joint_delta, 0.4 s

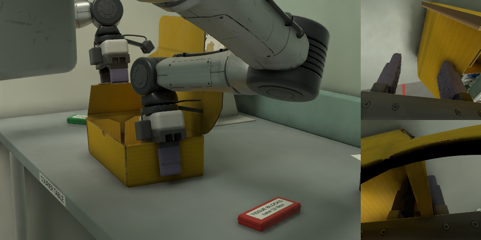R joints 65 2 -95 84 70 -97 105, 423 52 27, -10 -25 -96, -35 -90 27, 24. L joints 56 53 -59 94 85 -90 14, 525 314 135, -8 -24 -97, -35 -90 25, 58. Torso joints 358. Base. Camera -244 -599 336, 72 66 -23, 68 -73 0

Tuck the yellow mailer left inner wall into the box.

R490498492488497505495499 L473476484547465524561501 T499 B500500500
